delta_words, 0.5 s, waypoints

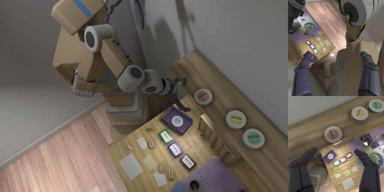R 41 857 393, 55 83 10, 9 6 -99, 102, tips 0 -60 146, 0 59 147. L -185 661 655, -32 71 -63, -94 -34 9, 126, tips 0 75 146, 0 -74 147. Camera 1518, -14 89 42, 99 16 0

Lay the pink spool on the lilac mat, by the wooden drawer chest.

R right 47 down 30 away 23 tipnear 2 ccw 5 tipright 12 open 1t500500500i500500500 L left 5 up 6 near 2 tipaway 0
